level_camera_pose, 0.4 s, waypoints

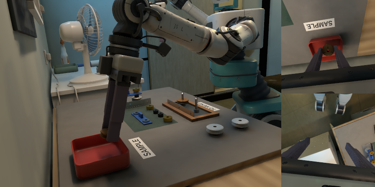R 111 20 1179, 0 100 0, -16 0 -99, 128. L -82 194 458, -26 96 -9, 35 0 -94, 41. Base. Camera 273, -2 24 97, 100 8 0
R528505545500600500484500401128 L480548365474596491535500406041 B500500500

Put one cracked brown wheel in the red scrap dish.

L480559365474596491535500406001
